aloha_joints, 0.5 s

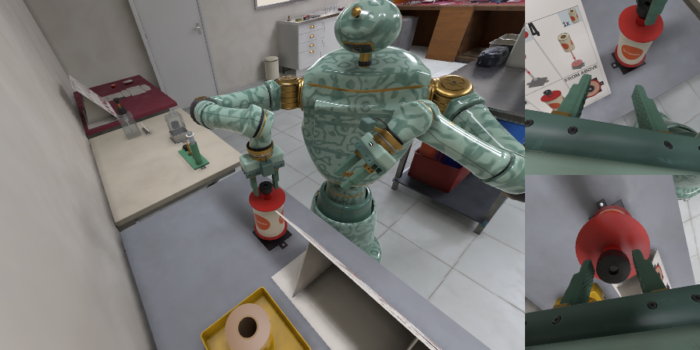R joints 104 52 -81 117 -126 123 162, 450 -222 979, 0 0 -100, -67 75 0, 52. L joints 82 30 -58 133 96 -93 -132, 422 -12 1032, 31 -64 -70, -94 -32 -12, 56. Torso joints 247. Base. Camera 938 -3 1457, -71 -32 -63, -34 94 -10
[1.434, 0.532, -1.007, 2.313, 1.682, -1.631, -2.299, 0.51, 1.817, 0.909, -1.410, 2.048, -2.197, 2.142, 2.821, 0.47, 0.247, 0.000, 0.000, 0.000]

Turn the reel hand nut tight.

[1.432, 0.532, -1.007, 2.313, 1.681, -1.631, -2.301, 0.51, 1.925, 0.916, -1.544, 2.050, -2.100, 2.032, 1.889, 0.47, 0.248, 0.000, 0.000, 0.000]
